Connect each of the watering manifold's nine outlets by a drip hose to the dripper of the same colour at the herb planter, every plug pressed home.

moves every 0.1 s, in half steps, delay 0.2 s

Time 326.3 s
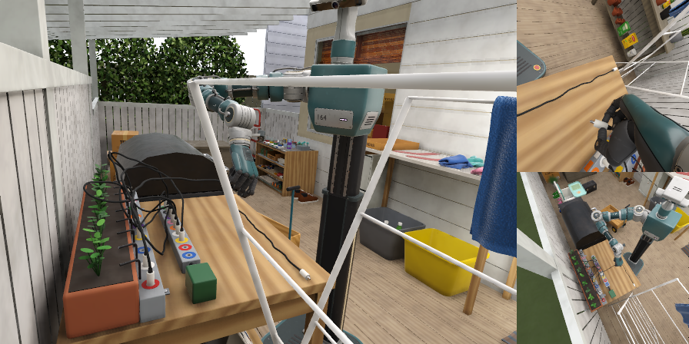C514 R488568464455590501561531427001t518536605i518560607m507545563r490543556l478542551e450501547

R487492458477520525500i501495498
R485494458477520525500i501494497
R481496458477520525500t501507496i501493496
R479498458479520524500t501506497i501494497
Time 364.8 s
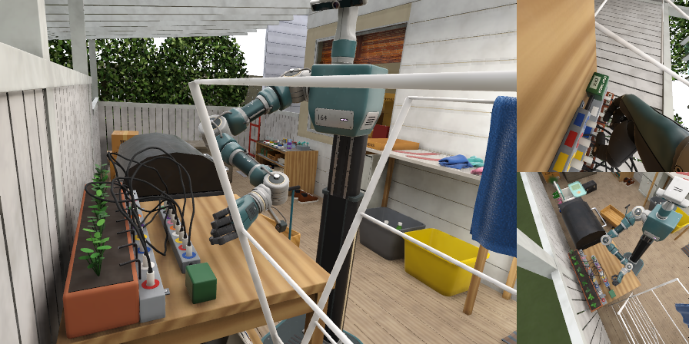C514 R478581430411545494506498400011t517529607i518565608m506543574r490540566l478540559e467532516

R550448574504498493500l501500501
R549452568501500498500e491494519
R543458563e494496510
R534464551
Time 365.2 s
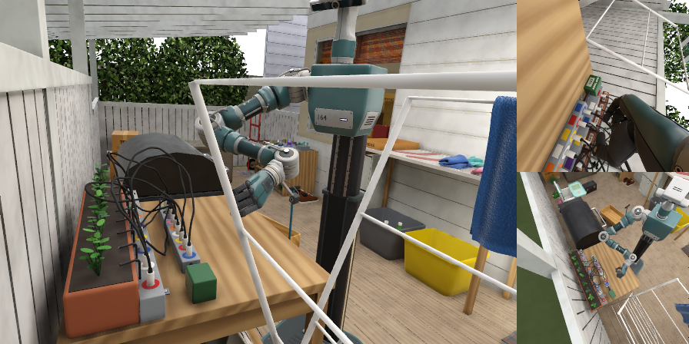C514 R489571445414550493508500400010t517529607i518565608m506543574r490540566l479539560e464531522

R526474537
R516486521
hold
hold
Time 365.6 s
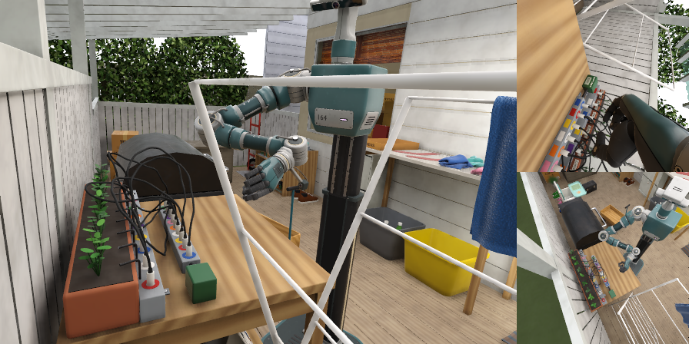C514 R494565454414550493508500400010t517529607i518565608m506543574r490540566l479539560e464531523

hold
hold
hold
hold
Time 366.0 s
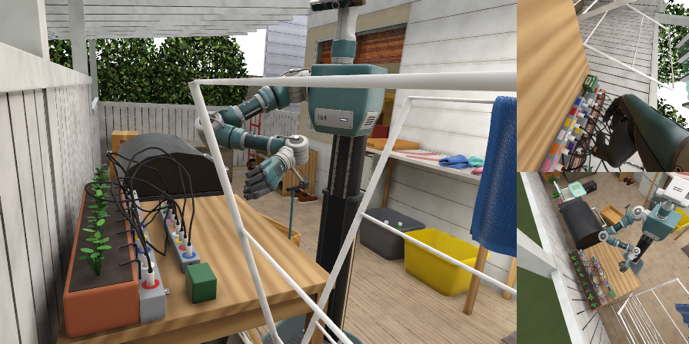C514 R494565454414550494508500400010t517529607i518565608m506543574r490540566l479539560e464531523

hold
hold
hold
hold
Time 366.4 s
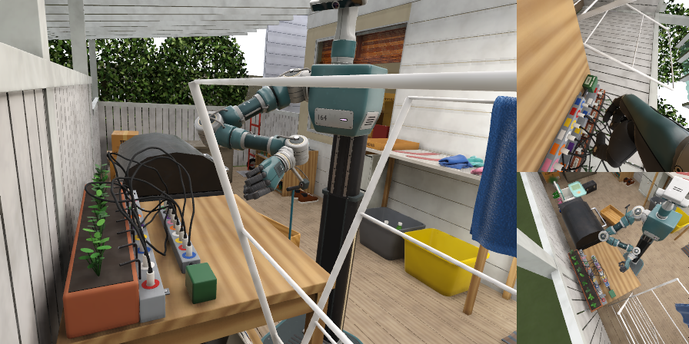C514 R494565454414550494507500400010t517529607i518565608m506543574r490540566l479539560e464531523

done
